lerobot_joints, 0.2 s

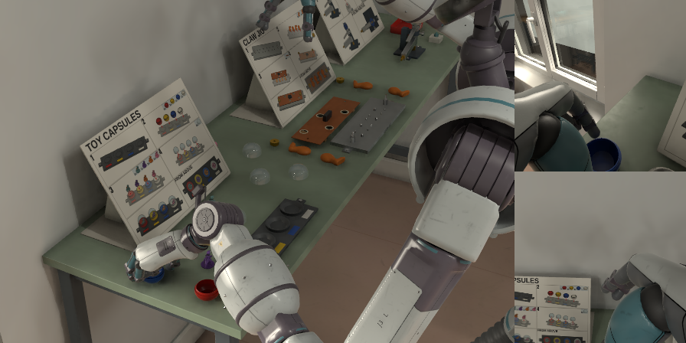R joints 56 68 -4 122 75 -80 61, 639 -355 434, 14 51 -85, 97 -26 1, 119, tips 21 -14 152, 30 130 154, 6 130 154. L joints 38 24 -26 112 -4 -82 90, 734 179 26, 37 -31 -87, -64 -77 0, 42, tips 22 -15 153, 21 -101 154, 8 -54 93. Torso joints 481. Camera -48 1286 1113, 36 -77 -53, -91 -42 -1
{"right_j1.pos": 56.2, "right_j2.pos": 67.9, "right_j3.pos": -4.4, "right_j4.pos": 121.9, "right_j5.pos": 75.0, "right_j6.pos": -80.0, "right_j7.pos": 61.3, "right_grip.pos": 100, "right_thumb_x.pos": 21.3, "right_thumb_y.pos": -13.7, "right_thumb_z.pos": 151.9, "right_index_x.pos": 29.9, "right_index_y.pos": 129.7, "right_index_z.pos": 153.6, "right_middle_x.pos": 5.8, "right_middle_y.pos": 130.4, "right_middle_z.pos": 154.5, "left_j1.pos": 37.9, "left_j2.pos": 23.9, "left_j3.pos": -25.7, "left_j4.pos": 111.8, "left_j5.pos": -4.1, "left_j6.pos": -81.9, "left_j7.pos": 89.6, "left_grip.pos": 35, "left_thumb_x.pos": 21.7, "left_thumb_y.pos": -15.0, "left_thumb_z.pos": 153.0, "left_index_x.pos": 21.1, "left_index_y.pos": -100.5, "left_index_z.pos": 154.4, "left_middle_x.pos": 8.4, "left_middle_y.pos": -54.4, "left_middle_z.pos": 93.4, "t1.pos": 481.4}

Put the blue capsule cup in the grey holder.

{"right_j1.pos": 56.2, "right_j2.pos": 67.9, "right_j3.pos": -4.4, "right_j4.pos": 121.9, "right_j5.pos": 75.0, "right_j6.pos": -80.0, "right_j7.pos": 61.3, "right_grip.pos": 100, "right_thumb_x.pos": 21.2, "right_thumb_y.pos": -13.5, "right_thumb_z.pos": 151.9, "right_index_x.pos": 30.0, "right_index_y.pos": 129.5, "right_index_z.pos": 153.6, "right_middle_x.pos": 5.7, "right_middle_y.pos": 130.2, "right_middle_z.pos": 154.5, "left_j1.pos": 37.9, "left_j2.pos": 23.9, "left_j3.pos": -25.6, "left_j4.pos": 111.8, "left_j5.pos": -4.1, "left_j6.pos": -81.9, "left_j7.pos": 89.6, "left_grip.pos": 29, "left_thumb_x.pos": 21.7, "left_thumb_y.pos": -20.8, "left_thumb_z.pos": 153.0, "left_index_x.pos": 22.0, "left_index_y.pos": -95.8, "left_index_z.pos": 154.4, "left_middle_x.pos": 8.5, "left_middle_y.pos": -54.2, "left_middle_z.pos": 92.9, "t1.pos": 481.4}
